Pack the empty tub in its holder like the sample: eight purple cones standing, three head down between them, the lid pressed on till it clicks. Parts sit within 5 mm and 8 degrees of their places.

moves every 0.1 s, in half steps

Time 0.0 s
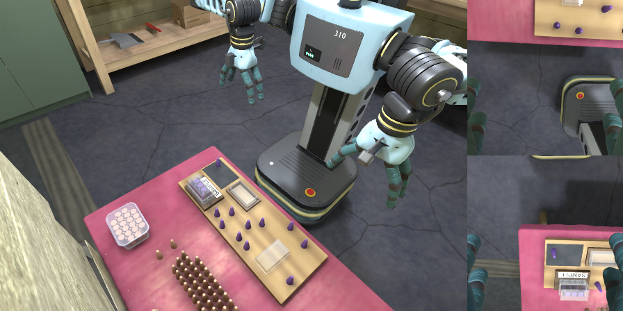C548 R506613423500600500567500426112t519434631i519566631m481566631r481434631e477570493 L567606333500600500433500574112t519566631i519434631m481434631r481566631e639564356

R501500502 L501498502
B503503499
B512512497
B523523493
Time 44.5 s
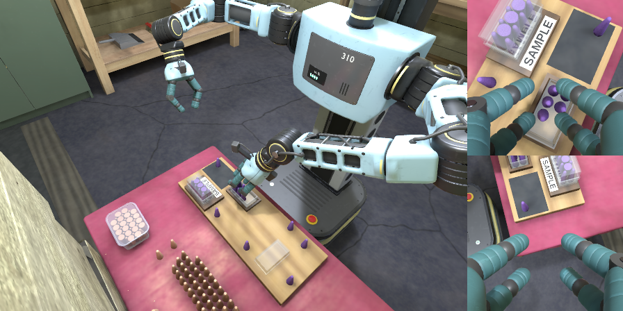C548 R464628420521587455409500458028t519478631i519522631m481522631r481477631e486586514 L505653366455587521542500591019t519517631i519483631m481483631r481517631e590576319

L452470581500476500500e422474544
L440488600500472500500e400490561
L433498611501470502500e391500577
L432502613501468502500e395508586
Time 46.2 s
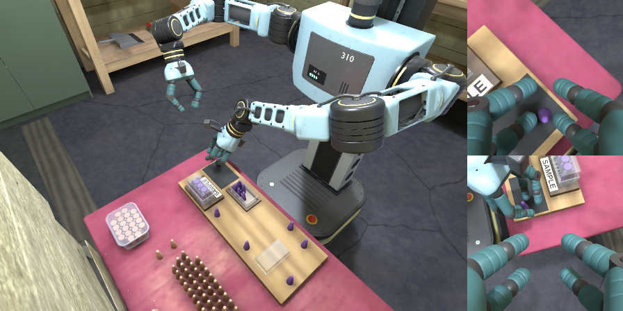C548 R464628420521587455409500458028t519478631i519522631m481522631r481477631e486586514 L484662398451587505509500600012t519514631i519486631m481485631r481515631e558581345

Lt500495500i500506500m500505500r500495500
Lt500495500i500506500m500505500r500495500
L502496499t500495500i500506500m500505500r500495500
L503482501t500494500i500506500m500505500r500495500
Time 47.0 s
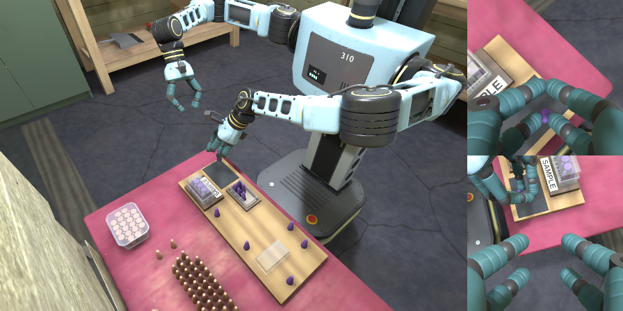C548 R464628420521587455409500458028t519478631i519522631m481522631r481477631e486586514 L486651396450587504509500600000t519507630i519494630m481490631r481510631e561575342

L559468426e561470438
L570492410e578480426
L575502406e583490428
L575506406e589494433
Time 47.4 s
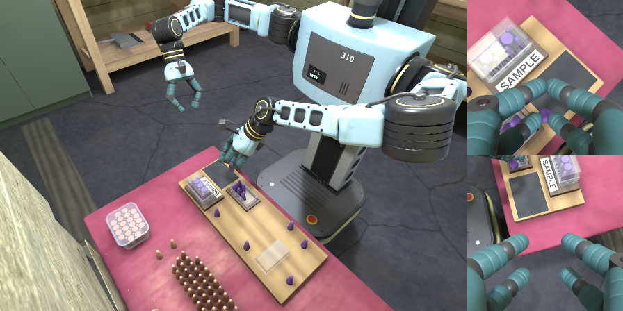C548 R464628420521587455409500458028t519478631i519522631m481522631r481477631e486586514 L498649380450586505509500600000t519507630i519494630m481490631r481510631e574571330

L574506408e590496443
L561504426e578496456
L545502446
L526502472
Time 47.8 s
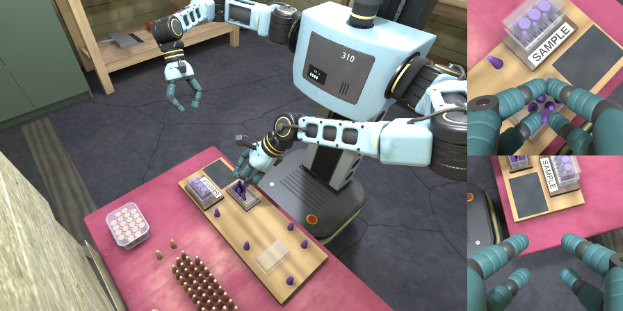C548 R464627420521587455409500458028t519478631i519522631m481522631r481477631e486586514 L507649369450586505509500600000t519507630i519494630m481490631r481510631e588570321

hold
L505500496
hold
hold
L502506499
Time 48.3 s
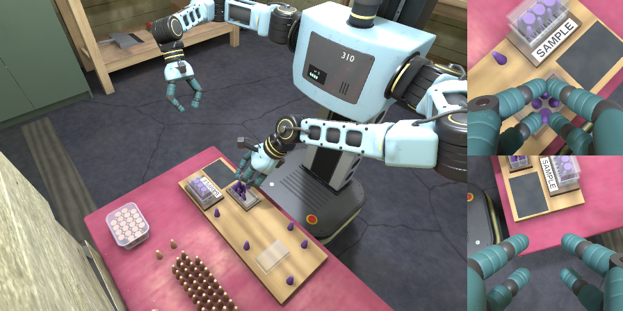C548 R464628420521587455409500458028t519478631i519522631m481522631r481477631e486586514 L508650367450587505509500600000t519507630i519494630m481490631r481510631e590570321

L501514497
L501526497
L501536496
L502542499
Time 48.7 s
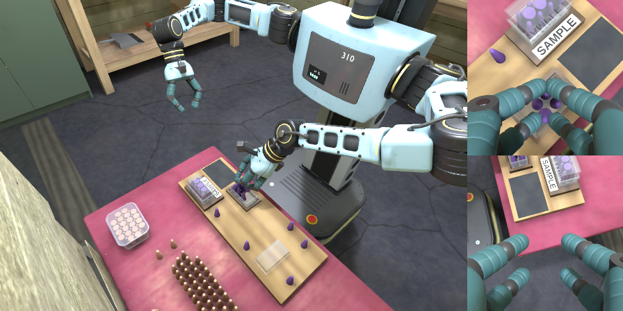C548 R464628420521587455409500458028t519478631i519522631m481522631r481477631e486586514 L508654366451587505509500600000t519507630i519494630m481490631r481510631e589573320

L503542501e497546492
L505534502
L504524501
L504512501
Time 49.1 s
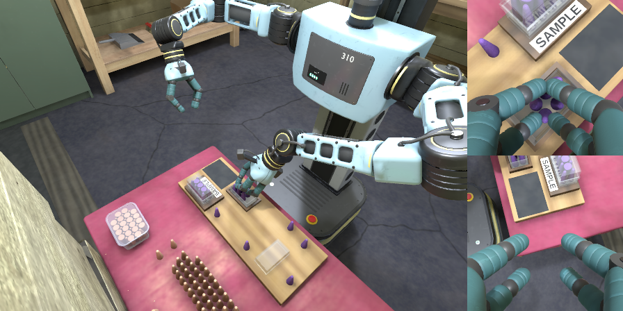C548 R464628420521587455409500458028t519478631i519522631m481522631r481477631e486586514 L508660367451587505509500600000t519507630i519494630m481490631r481510631e588579319

hold
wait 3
Lt500501500i500499500m500502499r500498499
Lt500506501i500493501m500497500r500503500
Lt500509501i500490501m500493500r500506500
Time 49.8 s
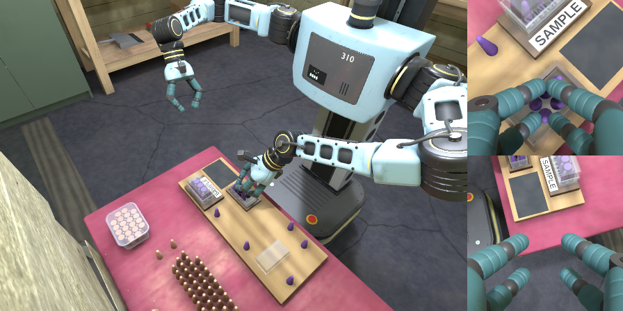C548 R464628420521587455409500458028t519478631i519522631m481522631r481477631e486586514 L508661367450587505509500600001t519509631i519492630m481489631r481511631e588580319

Li500491500m500493500r500507500
Lt500505500i500494500m500495500r500505500
hold
hold
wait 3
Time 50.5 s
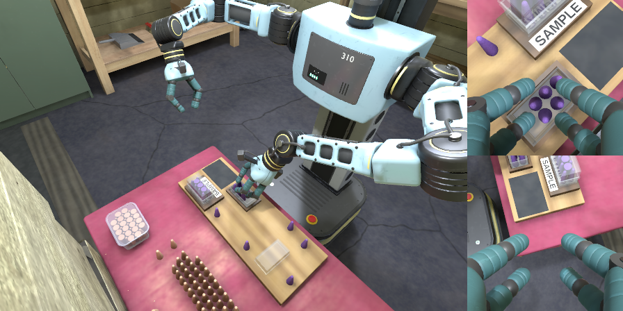C548 R464628420521587455409500458028t519478631i519522631m481522631r481477631e486586514 L508661367450587504509500600018t519517631i519483631m481483631r481517631e588580319

L500490500
L500480500
L502464499
L503452497500502500500
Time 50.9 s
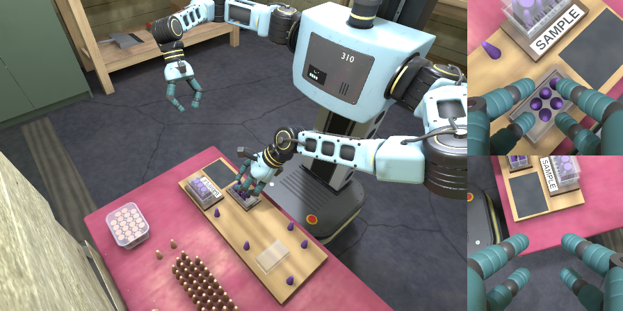C548 R464628420521587455409500458028t519478631i519522631m481522631r481477631e486586514 L508657367450587505509500600018t519517631i519483631m481483631r481517631e589578319

L502448480500508500500
L500452458500516500500
L497468427500522500500e550480486
L497486401500524500500e552492486
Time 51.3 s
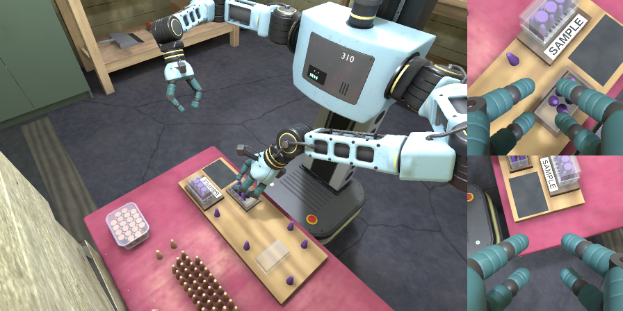C548 R464628420521587455409500458028t519478631i519522631m481522631r481477631e486586514 L508650358451587509519500598018t519517631i519483631m481483631r481517631e595574318

L498498386500526500500
L497502382501526502500
L499504382501528502500
L499506388500526500500
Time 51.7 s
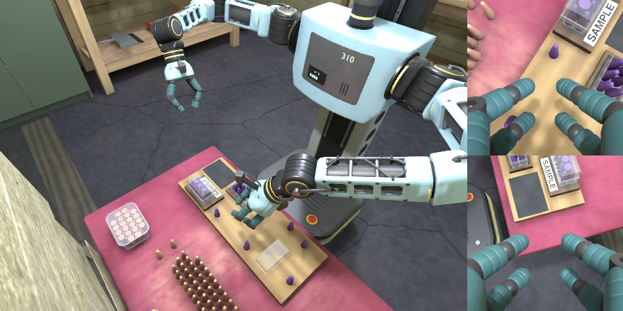C548 R464628420521587455409500458028t519478631i519522631m481522631r481477631e486586514 L507650337453587518534499594018t519517631i519483631m481483631r481517631e604577315

L500518411498524501500
L500532441498518501500
L500546470
L500552489498504501500
